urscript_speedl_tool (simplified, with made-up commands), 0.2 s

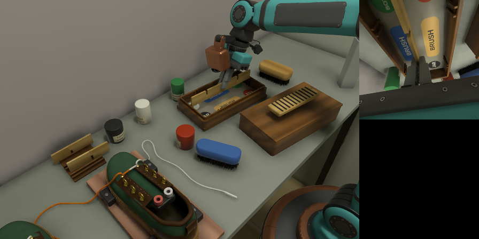R 118 554 783, -31 93 -22, 58 0 -81, 4. Camera 629, -3 67 74, 100 4 0

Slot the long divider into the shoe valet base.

speedl(in_tool([-0.001, -0.002, 0.003, -0.01, 0.02, 0.00]), a=5)
rq_move(255)
